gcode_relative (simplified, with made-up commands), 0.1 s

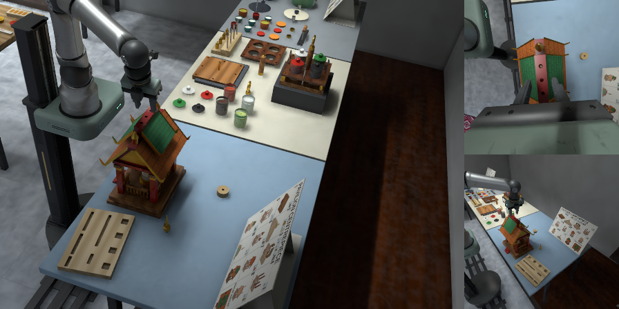R 430 -219 1235, 0 27 -96, 100 2 0, 42. Base. Camera 981 -1337 2149, -17 73 -66, 95 31 10

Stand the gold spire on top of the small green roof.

M100 (base) -0.1 -3.6 0.0
